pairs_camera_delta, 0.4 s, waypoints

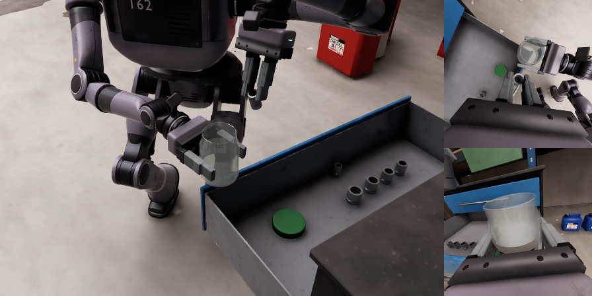R 7 26 803, 73 50 -47, -68 47 -56, 81. L 63 -107 765, -17 91 38, -79 -35 50, 21. Camera 742, 0 -77 -64

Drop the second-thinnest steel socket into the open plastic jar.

R: position x=+0 y=+0 z=+0 rotation rx=+0.1 ry=+0.1 rz=+0.0 grip=-9 | L: position x=-63 y=+45 z=-18 rotation rx=-6.7 ry=-20.0 rz=-9.2 grip=-21
